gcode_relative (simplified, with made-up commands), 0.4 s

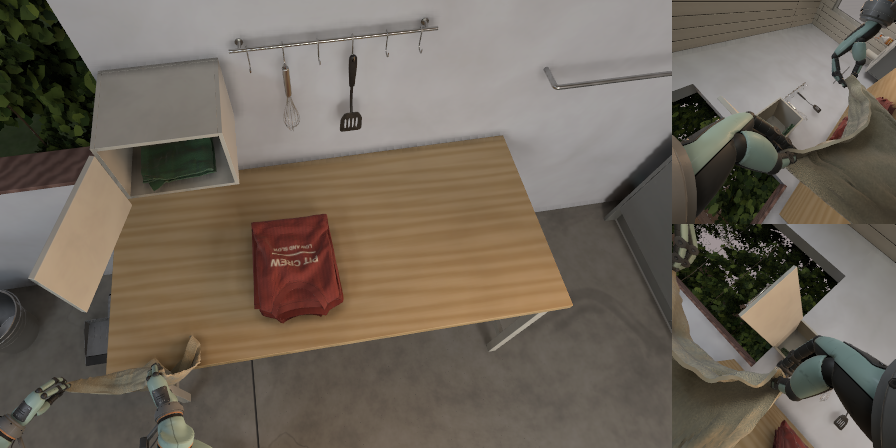R 433 -46 1102, 65 18 -74, 72 19 67, 0, tips 13 35 103, 19 46 105, 7 45 105. L 432 190 1101, 53 -47 -71, -52 48 -71, 0, tips 14 -37 103, 19 -45 105, 3 -45 105. Base. Camera 151 -459 2335, 46 -7 -89, -15 -99 0

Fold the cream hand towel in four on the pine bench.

T1 G91 G1 X0.1 Y0.4 Z25.7
T2 G91 G1 X0.1 Y-0.1 Z26.2
